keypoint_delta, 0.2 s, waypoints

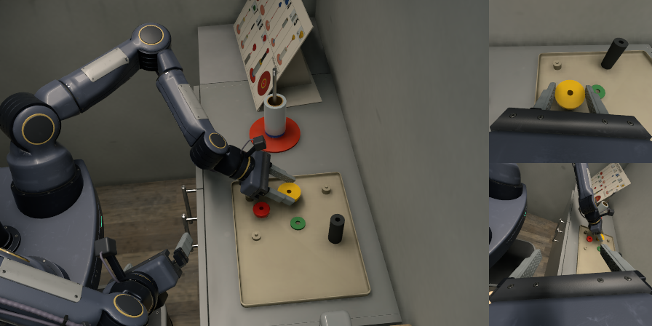R -185 803 486, 7 57 82, 87 -43 23, 110. L 61 1024 794, 81 58 -7, -9 0 -100, 54. Base. Camera 1074, -3 76 65, 100 4 0

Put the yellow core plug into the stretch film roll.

R500500500500500500500500500 L499473502502500516497500490 B500500500
